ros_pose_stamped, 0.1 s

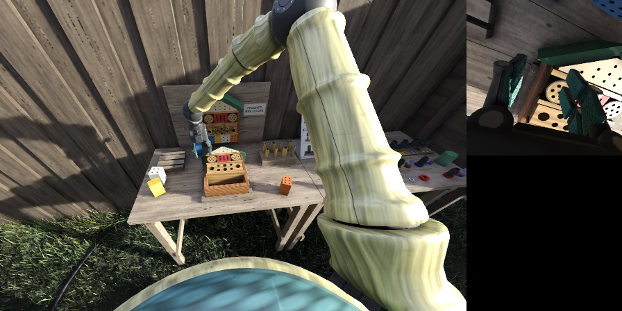R 778 -35 133, 0 -5 -100, -3 -100 5, 60. Base. Camera 131 -23 668, 72 -20 -67, -27 -96 0
pose: {position: {x: 0.7776, y: -0.0349, z: 0.1331}, orientation: {x: 1.000, y: -0.016, z: -0.001, w: 0.026}}
gripper: {position: 0.0605}
base: {forward: 0.0000, left: 0.0000, turn_left: 0.000}

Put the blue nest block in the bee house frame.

pose: {position: {x: 0.7914, y: -0.0233, z: 0.1329}, orientation: {x: 0.995, y: -0.098, z: 0.001, w: 0.027}}
base: {forward: 0.0001, left: 0.0000, turn_left: 0.000}
